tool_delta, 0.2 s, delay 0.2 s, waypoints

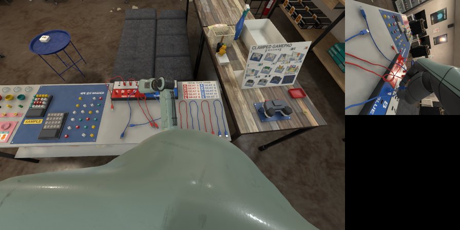R -157 729 570, -1 83 56, -100 -4 5, 2, tips 18 42 149, 21 70 150, 9 54 77, -14 51 68. Base. Camera 861, 0 88 47, 100 0 0

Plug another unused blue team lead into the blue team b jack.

R564569453501539506499t502515496i503485495m500500499r500499500
